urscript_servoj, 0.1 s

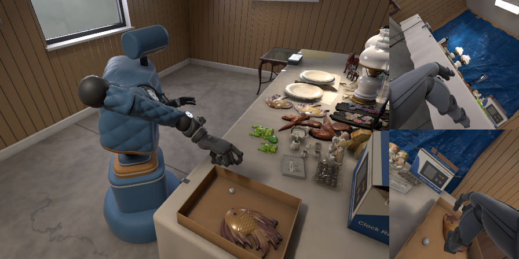R joints 54 136 -60 142 28 -47 109, 387 -582 886, 27 -27 -92, 64 -67 38, 33, tips 17 13 110, 27 80 112, 6 44 75, -13 40 66. L joints -16 65 -30 109 45 55 84, 387 273 701, 33 -93 17, -93 -35 -9, 96, tips 17 13 122, 29 -106 123, 6 -107 125, -18 -107 121. Torso joints 163. Camera 159 -1148 1455, 16 81 -56, 98 -21 -3
servoj([0.9497, 2.3810, -1.0520, 2.4788, 0.4974, -0.8250, 1.9021]) # right
rq_move(168) # right
set_thumb([0.017, 0.013, 0.110]) # right
set_index([0.027, 0.080, 0.112]) # right
set_middle([0.006, 0.044, 0.075]) # right
set_ring([-0.013, 0.040, 0.066]) # right
servoj([-0.2713, 1.1385, -0.5259, 1.8988, 0.7840, 0.9543, 1.4601]) # left
rq_move(0) # left
set_thumb([0.017, 0.013, 0.122]) # left
set_index([0.029, -0.106, 0.123]) # left
set_middle([0.006, -0.107, 0.125]) # left
set_ring([-0.018, -0.107, 0.121]) # left
set_torso([0.163])

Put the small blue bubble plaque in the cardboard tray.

servoj([1.0412, 2.3857, -1.1467, 2.4773, 0.3271, -0.8119, 1.9241]) # right
rq_move(154) # right
set_thumb([0.017, 0.009, 0.116]) # right
set_index([0.027, 0.085, 0.118]) # right
set_ring([-0.013, 0.040, 0.067]) # right
set_index([0.029, -0.106, 0.124]) # left
